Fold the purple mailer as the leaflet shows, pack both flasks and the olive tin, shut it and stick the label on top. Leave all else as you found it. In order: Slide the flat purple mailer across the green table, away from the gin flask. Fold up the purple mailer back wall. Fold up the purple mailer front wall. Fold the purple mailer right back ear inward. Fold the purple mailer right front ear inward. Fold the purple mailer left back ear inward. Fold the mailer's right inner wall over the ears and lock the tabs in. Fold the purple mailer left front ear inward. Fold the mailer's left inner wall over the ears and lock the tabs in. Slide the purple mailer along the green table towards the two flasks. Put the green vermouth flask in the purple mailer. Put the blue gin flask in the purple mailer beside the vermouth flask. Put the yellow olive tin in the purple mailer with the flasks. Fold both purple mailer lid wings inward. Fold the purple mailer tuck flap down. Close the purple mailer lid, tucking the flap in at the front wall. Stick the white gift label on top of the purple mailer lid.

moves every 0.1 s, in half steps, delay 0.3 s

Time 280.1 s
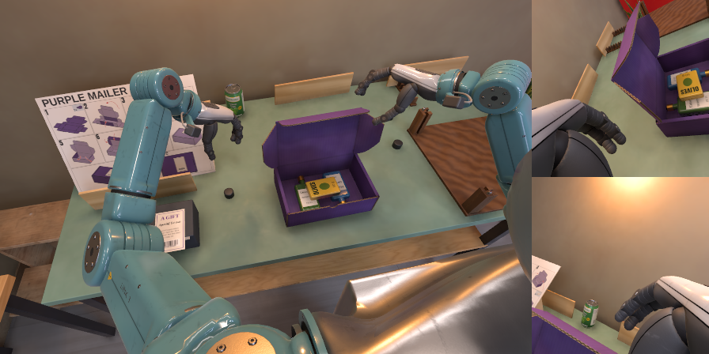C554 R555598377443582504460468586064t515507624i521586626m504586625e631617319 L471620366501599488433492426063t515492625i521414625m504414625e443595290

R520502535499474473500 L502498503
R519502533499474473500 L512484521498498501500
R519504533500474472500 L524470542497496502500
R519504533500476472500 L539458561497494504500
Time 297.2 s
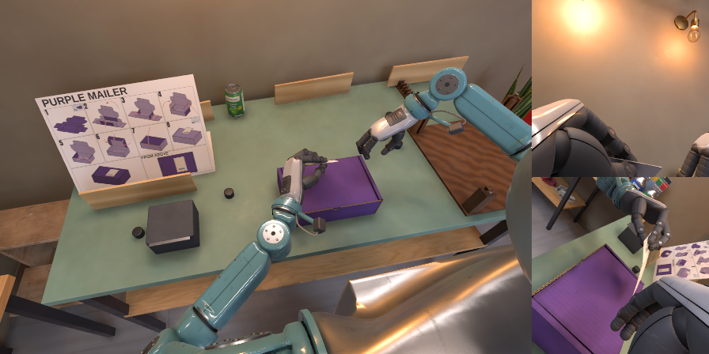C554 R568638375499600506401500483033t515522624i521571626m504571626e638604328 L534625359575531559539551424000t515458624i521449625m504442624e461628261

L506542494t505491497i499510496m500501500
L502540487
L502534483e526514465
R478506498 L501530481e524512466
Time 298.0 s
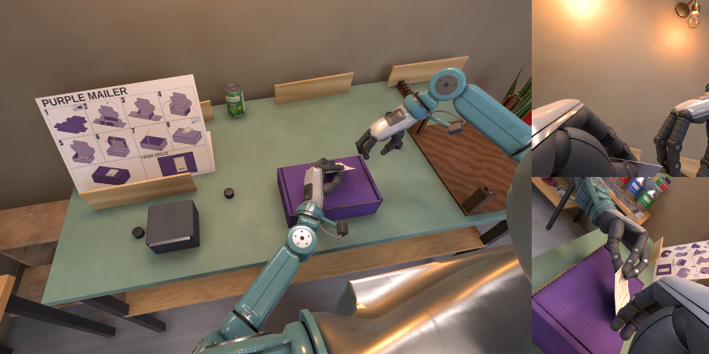C554 R565639375499600505401500483033t515522624i521571626m504571625e634605329 L542639359575531559541550423000t516458624i521449626m504442625e475635252

R417524491 L503530485
R437528494 L501522490
R461534497
R483538498 L500502500
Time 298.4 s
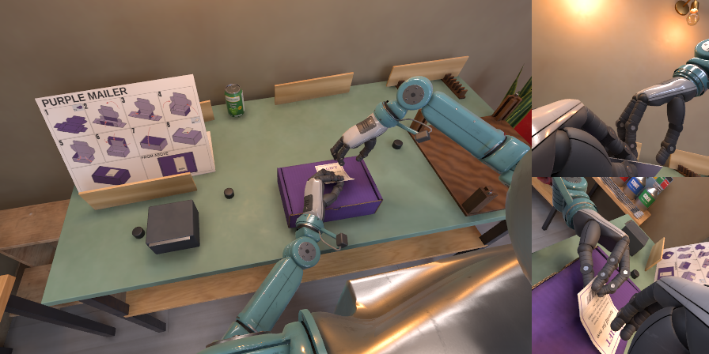C554 R548643373499600505401500483033t515522624i521571626m504571626e621607331 L542646355575531559541549423000t516458624i521449626m504442625e475635251

R495536498
R500524500
hold
hold
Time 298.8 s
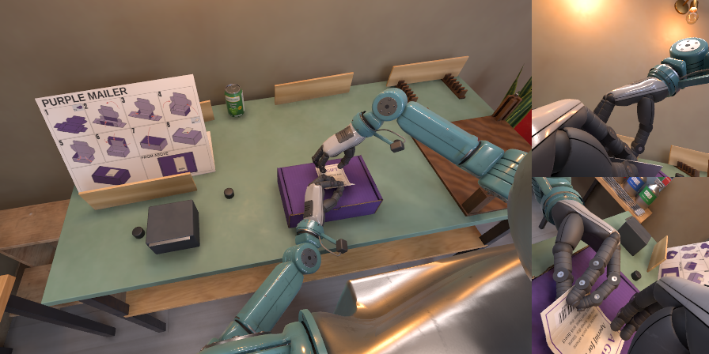C554 R540651372499600505401500483033t515522624i521571626m504571626e616609330 L543648355575531559541550423000t516458624i521449626m504442625e474635252

Lt504492497m500501500
Rt499501500 Lt502496499i499504499
Lt500501500i500499500m500499500
Ri501501500 Lt500501500i500499500
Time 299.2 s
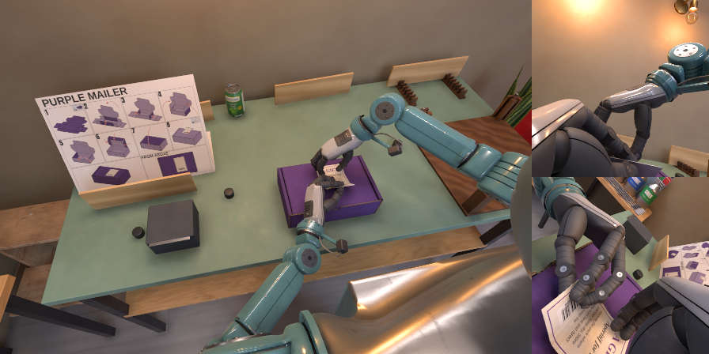C554 R540651372498600506402499483034t516522624i521570625m504571626e616609330 L543648354575531559541550423000t516458624i521449626m504442625e474635252

Lt500502500i501496501m500498500
Rt499502500 Lt501502500i500495500m500497500
Lt501503500i500494500m500496500
Ri500501500 Lt500511500i500485501m500491500
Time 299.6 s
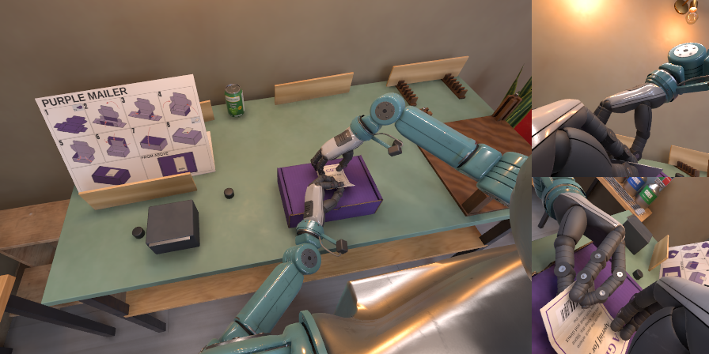C554 R540651372498600506401499483034t515522624i521571625m504571626e616609330 L543648354575531559541550423000t515461624i521450626m504441625e474635252

Lt500514500i500485500
Lt500514499i500490499m500496500
Lt501511500m500501500
Lt502509500
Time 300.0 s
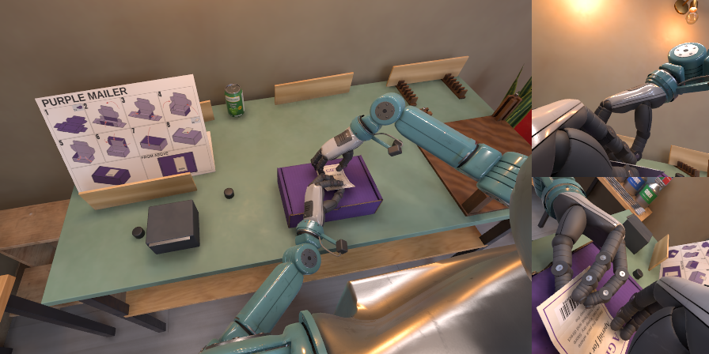C554 R540651372499600506401500483034t516522624i521571625m504571626e616609330 L542648354575531559541550423013t515466624i521440626m504434625e474635252

Lt503507501m500502500
Rt498501500 Lt504505501
hold
Lt504502501
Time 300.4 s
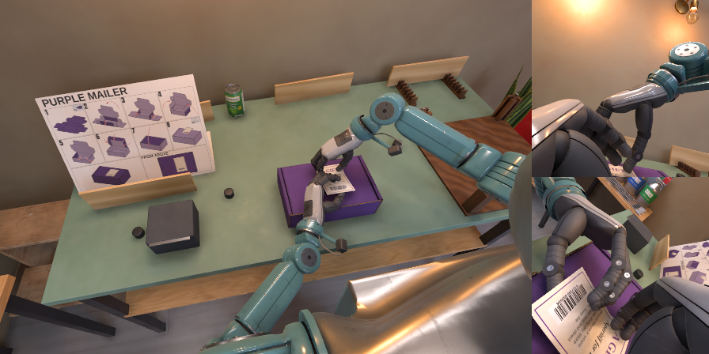C554 R540651372499600506401500483033t516523624i522571625m504571626e616609330 L542648355574531559541550423026t513475623i521434625m504433625e474635252

Lt504502501
Ri499500501 Lt504501501
Lt503500501
L503500489t499496500
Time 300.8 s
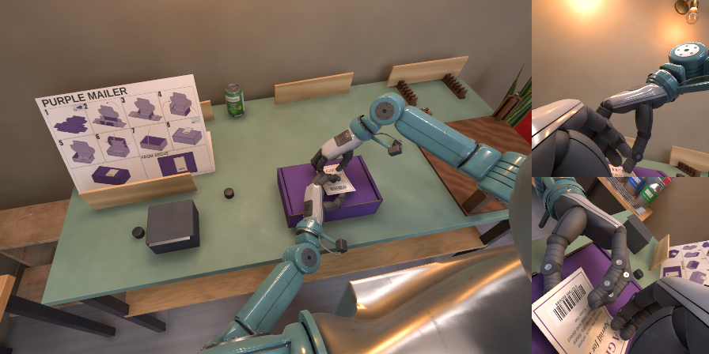C554 R540651372499600506401500483034t515523624i522571625m504571626e616609330 L542648355574531559541550423026t514475624i521434625m504434625e474635252

L505498472t498496500
Ri500501500 L490494462t498497500
L471488461
Rt499501500 L447482468
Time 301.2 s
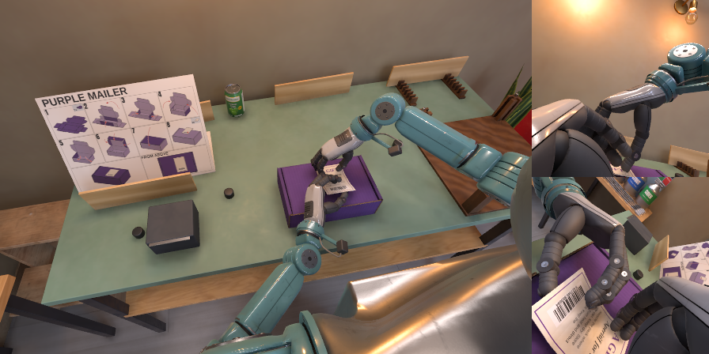C554 R540651372498600506402499483033t515523624i521570626m504571626e616609330 L543648352575531559541550423025t517475625i521434625m504434625e474635249

L431478475
R503504501 L419472482
R503494501 L414468486
R505490481 L410460491
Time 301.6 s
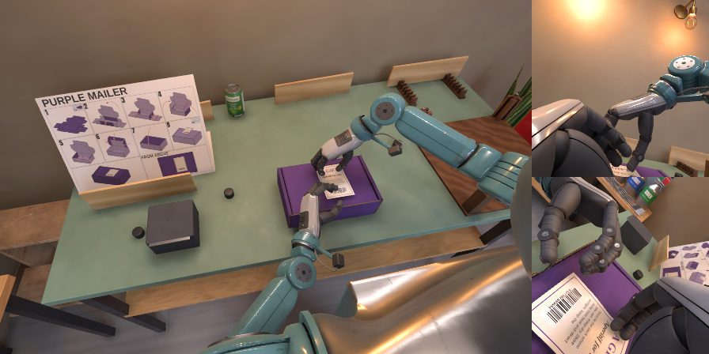C554 R540651372498600506402499483033t515523624i521571626m504571626e616609330 L535645345574531559541550423023t515473625i521434625m504434625e465631241

R509490454t501499500 L408454496e419442491
R508504457 L409452498
R504520482 L413452501
R501522497 L428462502
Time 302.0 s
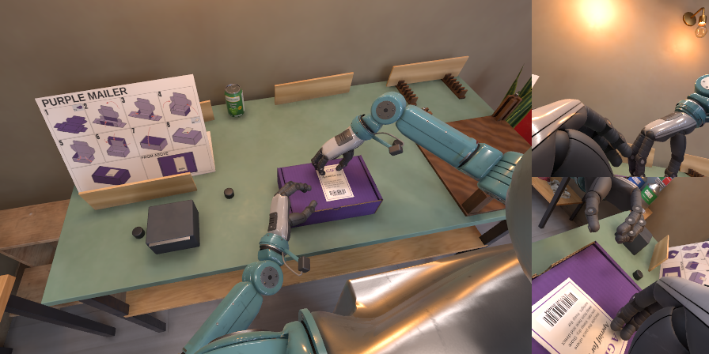C554 R541650369499600506401500483032t514524624i521571626m504571626e620611328 L516637342575531559540549423023t515473625i521434625m504434625e449621237

L445472501
R502504499 L469484502
R502492499
R505488481
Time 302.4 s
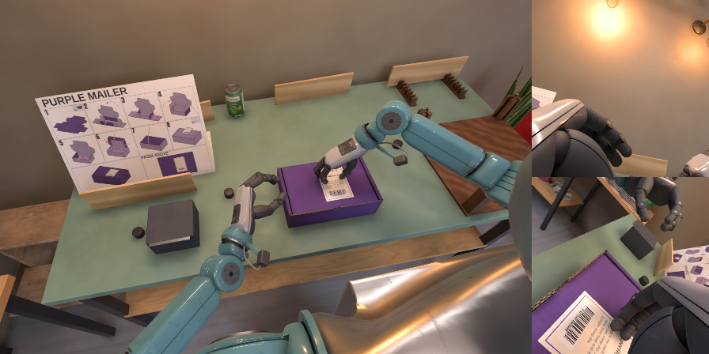C554 R541652365498600506401499483033t515522624i521570625m504571626e621612327 L499628341575531559540549423023t515472625i521434625m504434625e436608236

R508488457
R508504457
R503520480
R501522497
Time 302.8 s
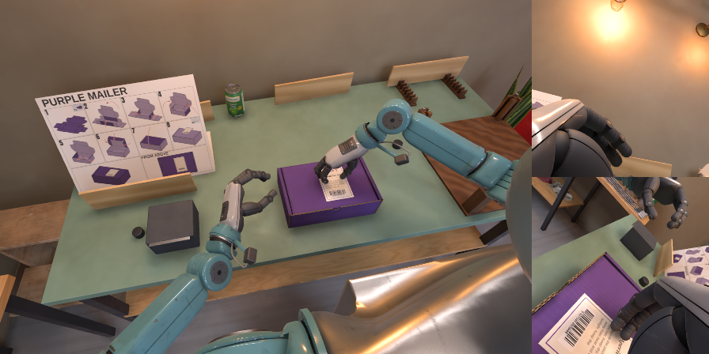C554 R542650362499600506401500483033t515523624i521571626m504571626e624613325 L497627342575531559541549423023t515472625i521434625m504434625e435607236

hold
R501502502i500501500
R500490500
R504486482
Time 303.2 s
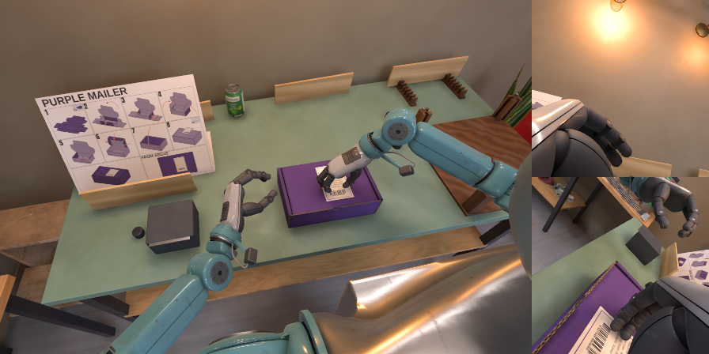C554 R543652358498600506401499483033t515522624i521570625m504571626e625614324 L497627341575531559541550423023t515472625i521434625m504434625e435607236

R509488458
R507504459
R504520482
R501522497
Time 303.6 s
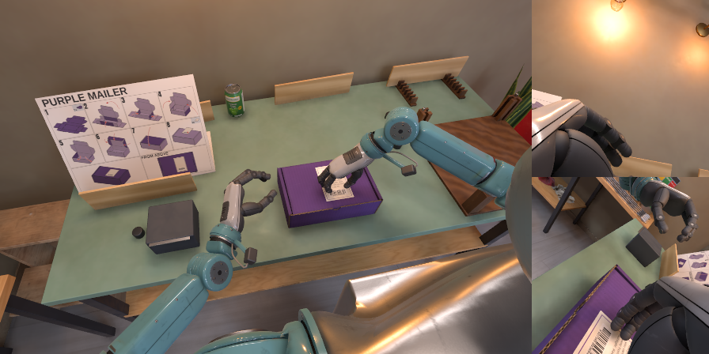C554 R544650354499600506401500483033t515523624i521571625m504571626e627615323 L497627342575531559541549423023t515472625i521434625m504434625e435607236

hold
R500508500
hold
hold
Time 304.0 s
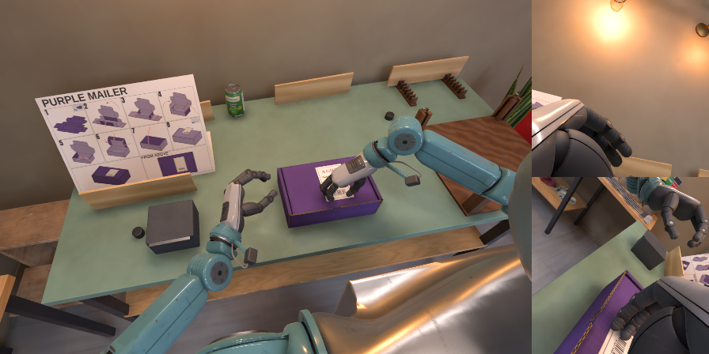C554 R544652351499600506401500483034t515522624i521571625m504571626e628616321 L497627341575531559541550423023t515472625i521434625m504434625e435607236

R501482502t500496500i500504500m500504500 Lt500504500i500496500m500496500
R506456503t500490500i500511500m500510500 Lt500509500i500490500m500490500
R532440507t500485500i500515500m500515500 Lt500514500i500486500m500485500
R560446510t500484500i500516500m500516500 Lt500517500i500483500m500483500
R584458515i500510500 Lt500517500i500484500m500484500
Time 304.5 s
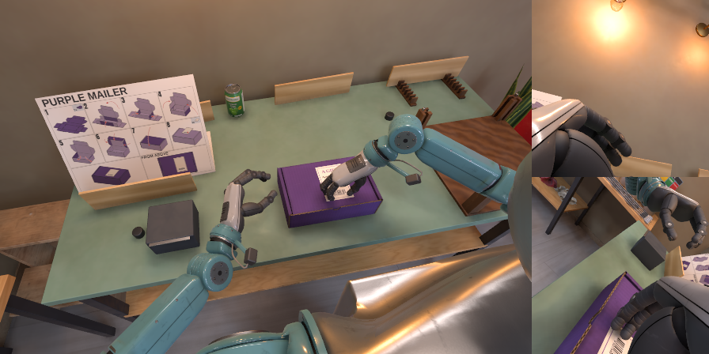C554 R544648352499600506401500483041t515519624i521575625m504575626e629615322 L497627342575531559541550423031t515476625i521430625m504430625e435607236

R597468517
R603472516
R603472516
R600474515
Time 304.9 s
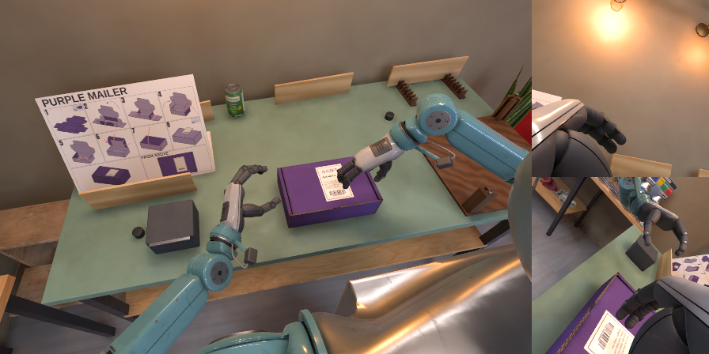C554 R561638355499600506401500483072t515504624i521590626m504590626e642610322 L497627342575531559541549423069t515495625i521411625m504411625e435607236

R593474514
R572480510
R551486508
R526494506
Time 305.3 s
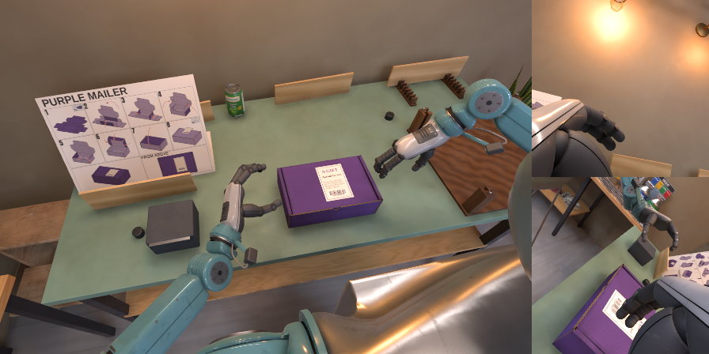C554 R582632358498600506401499483073t515503624i521590626m504591626e657603317 L497627342575531559541550423073t515497625i521409625m504409625e435607236

hold
R500500500
hold
hold
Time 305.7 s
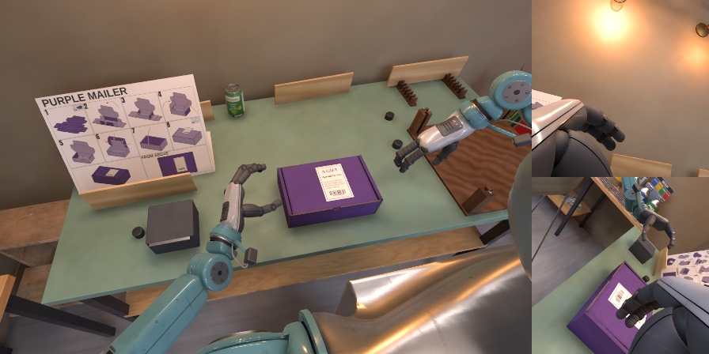C554 R589630359499600506401500483073t515503624i521590626m504591626e661601315 L497627342575531559541550423073t515497625i521409625m504409625e435607236

hold
hold
hold
hold
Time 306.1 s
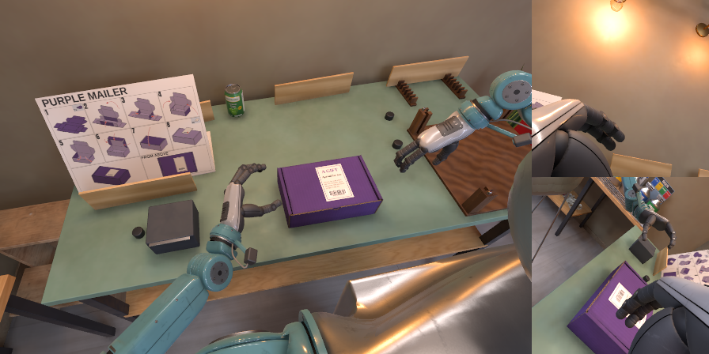C554 R589630359499600506401500483073t515503624i521590626m504591626e661601315 L497627342575531559541550423073t515497625i521409625m504409625e435607236

hold
hold
hold
hold
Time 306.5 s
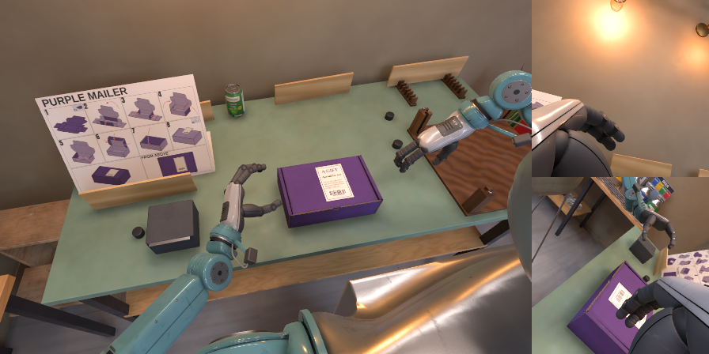C554 R589630359499600506401500483073t515503624i521590626m504591626e661601315 L497627342575531559541550423073t515497625i521409625m504409625e435607236

done
